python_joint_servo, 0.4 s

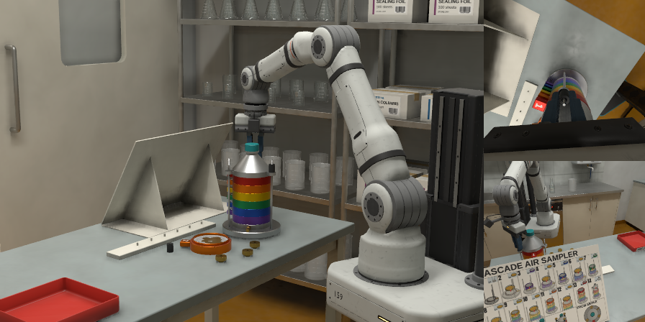R joints 90 30 83 0 68 38, 56 -587 201, 1 0 -100, -78 62 0, 16. Torso joints 430. Base. Camera 1144 1181 621, -50 -84 -20, -86 51 0
arm.servo_j([1.579, 0.516, 1.444, 0.006, 1.181, 0.662])
arm.gripper.move(0.016)
torso.move(0.430)
base.move(0.000, 0.000, 0.000)

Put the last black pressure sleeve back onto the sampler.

arm.servo_j([1.579, 0.516, 1.445, 0.005, 1.180, 0.662])
arm.gripper.move(0.031)
